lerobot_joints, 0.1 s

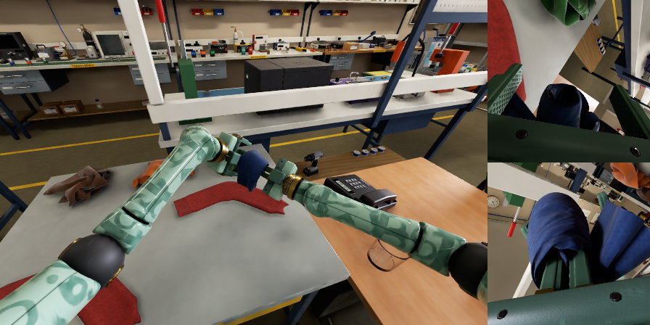R joints 55 42 -64 97 95 7 98, 625 -84 956, 71 71 2, -52 55 -65, 4. L joints 65 2 -41 73 61 -75 107, 677 -49 947, 54 -55 -64, 45 -46 77, 100. Torso joints 272. Base. Head -6 38. Camera 180 -9 1320, 78 -8 -61, -10 -99 0
{"right_j1.pos": 55.3, "right_j2.pos": 41.7, "right_j3.pos": -64.5, "right_j4.pos": 97.1, "right_j5.pos": 95.3, "right_j6.pos": 6.8, "right_j7.pos": 98.0, "right_grip.pos": 4, "left_j1.pos": 64.8, "left_j2.pos": 2.3, "left_j3.pos": -40.9, "left_j4.pos": 73.0, "left_j5.pos": 61.0, "left_j6.pos": -75.3, "left_j7.pos": 107.5, "left_grip.pos": 91, "t1.pos": 272.2, "forward.pos": 0.0, "left.pos": 0.0, "turn_left.pos": 0.0, "pan.pos": -5.8, "tilt.pos": 37.9}

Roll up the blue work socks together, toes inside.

{"right_j1.pos": 55.3, "right_j2.pos": 41.7, "right_j3.pos": -64.5, "right_j4.pos": 97.0, "right_j5.pos": 95.4, "right_j6.pos": 6.8, "right_j7.pos": 97.9, "right_grip.pos": 5, "left_j1.pos": 65.0, "left_j2.pos": 2.3, "left_j3.pos": -40.8, "left_j4.pos": 72.1, "left_j5.pos": 61.2, "left_j6.pos": -74.9, "left_j7.pos": 106.7, "left_grip.pos": 91, "t1.pos": 272.2, "forward.pos": 0.1, "left.pos": -0.2, "turn_left.pos": 0.0, "pan.pos": -5.7, "tilt.pos": 38.0}
